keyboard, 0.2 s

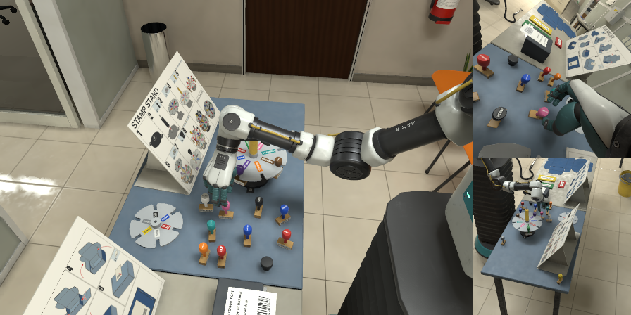R -42 789 634, 0 100 0, -37 0 -93, 34, tips 15 22 125, 24 71 125, 6 71 125, -10 40 66, -22 39 60. Base. Camera 888, -1 71 71, 100 1 0

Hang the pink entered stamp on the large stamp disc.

> f5
